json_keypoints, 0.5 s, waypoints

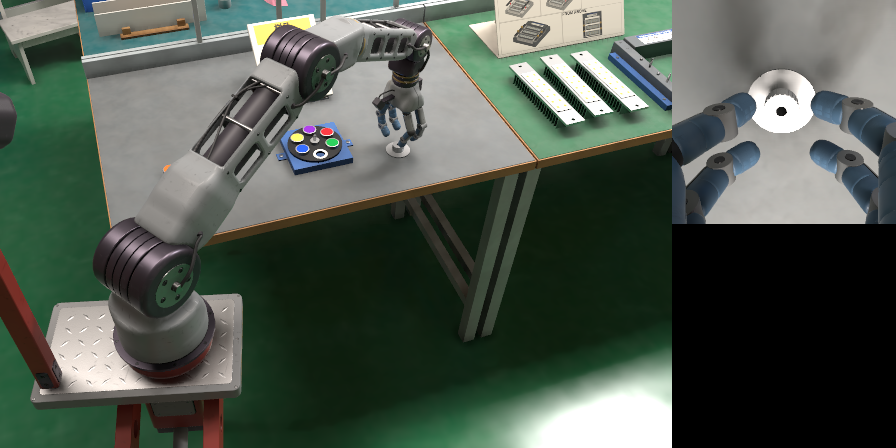R 852 -497 50, 0 0 -100, 80 60 0, 34, tips 18 -25 147, 18 25 146, -18 26 146, -18 -25 147. Base. Camera -435 -231 1084, 69 -6 -72, -8 -100 1
{"arm": {"points": [851.2, -497.1, 170.1, 830.0, -513.4, 50.1, 873.1, -481.0, 50.2], "thumb": [18.4, -24.8, 146.9], "index": [18.4, 25.1, 146.4], "middle": [-18.4, 25.6, 146.4], "ring": [-18.4, -25.3, 146.5]}, "base": [0.0, 0.0, 0.000]}

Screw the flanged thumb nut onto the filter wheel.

{"arm": {"points": [848.5, -496.3, 148.5, 832.2, -509.0, 28.5, 865.5, -484.1, 28.5], "thumb": [18.4, -16.9, 146.9], "index": [18.4, 20.0, 146.4], "middle": [-18.4, 20.5, 146.4], "ring": [-18.4, -20.1, 146.5]}, "base": [-0.2, 0.0, 0.000]}
